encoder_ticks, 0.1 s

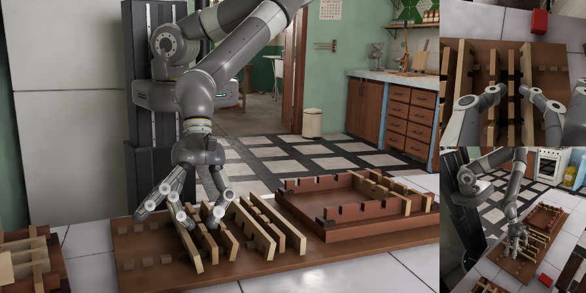R joints -38 65 -62 133 109 53 -20, 525 -171 62, 41 -19 -89, -27 -96 8, 24, tips 0 -24 175, 30 124 158, 0 23 177, -30 124 157. Torso joints 862. Base. Camera 1189 -522 415, -83 49 -26, 51 86 0
1612,2786,1345,3564,3288,2650,1819,24,0,-24,175,30,124,158,0,23,177,-30,124,157,862,0,0,2048

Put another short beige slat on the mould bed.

1614,2793,1351,3561,3294,2652,1818,18,0,-20,176,30,125,157,0,20,178,-30,124,157,862,0,0,2048
